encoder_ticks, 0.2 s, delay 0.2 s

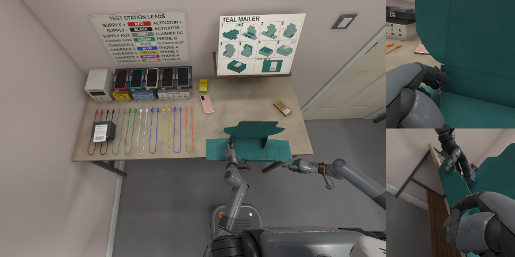R joints -1 69 -33 100 132 -38 -96, 406 -257 830, 16 33 -93, 34 87 37, 0, tips 35 78 95, 30 110 120, 6 40 64, -13 38 60. L joints -16 7 -32 100 -30 -28 87, 504 55 870, 38 -59 -72, -88 -46 -10, 96, tips 17 21 117, 30 -112 120, 6 -119 119, -19 -112 120. Torso joints 771. Base. Camera 191 300 1940, 41 2 -91, -2 -100 -3
2037,2829,1668,3187,3554,1612,952,0,35,78,95,30,110,120,6,40,64,-13,38,60,1865,2130,1686,3185,1705,1734,3042,96,17,21,117,30,-112,120,6,-119,119,-19,-112,120,771,0,0,2048

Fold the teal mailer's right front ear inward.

2026,2827,1647,3231,3530,1681,983,0,36,78,95,30,110,120,6,40,64,-13,38,59,1869,2136,1684,3184,1718,1729,3042,96,17,21,117,30,-112,119,6,-113,121,-18,-113,120,771,0,0,2048
